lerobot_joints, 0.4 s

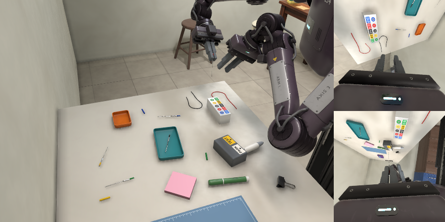R joints 57 57 -58 103 -69 38 16, 426 -92 216, -24 84 -49, -89 -39 -25, 3. L joints 33 19 -71 133 31 -106 151, 385 -38 205, 56 -19 -81, 82 29 50, 25. Torso joints 738. Base. Camera 497 854 673, 8 -79 -60, -99 -10 -1
{"right_j1.pos": 57.3, "right_j2.pos": 57.1, "right_j3.pos": -57.6, "right_j4.pos": 102.5, "right_j5.pos": -68.6, "right_j6.pos": 38.3, "right_j7.pos": 16.0, "right_grip.pos": 2, "left_j1.pos": 33.4, "left_j2.pos": 19.3, "left_j3.pos": -71.5, "left_j4.pos": 132.8, "left_j5.pos": 30.6, "left_j6.pos": -105.7, "left_j7.pos": 151.0, "left_grip.pos": 23, "t1.pos": 737.7, "forward.pos": 0.0, "left.pos": 0.0, "turn_left.pos": 0.0}

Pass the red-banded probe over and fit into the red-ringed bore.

{"right_j1.pos": 66.0, "right_j2.pos": 47.8, "right_j3.pos": -67.6, "right_j4.pos": 109.0, "right_j5.pos": -71.6, "right_j6.pos": 18.5, "right_j7.pos": 32.9, "right_grip.pos": 0, "left_j1.pos": 36.9, "left_j2.pos": 32.6, "left_j3.pos": -82.9, "left_j4.pos": 138.5, "left_j5.pos": 20.0, "left_j6.pos": -106.1, "left_j7.pos": 150.7, "left_grip.pos": 23, "t1.pos": 738.3, "forward.pos": -0.1, "left.pos": -0.1, "turn_left.pos": 0.0}
